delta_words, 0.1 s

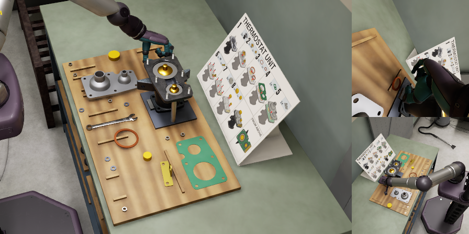R 3 1207 1313, 20 91 -36, 90 -3 43, 25, tips 17 19 107, 16 75 110, 7 43 74, -10 40 65, -22 39 59. Base. Camera 2104, 4 75 66, 100 -5 0

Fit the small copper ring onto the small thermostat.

R right 0 open 26t499480517i498525515m500500500r500500500l500500500 B500500500
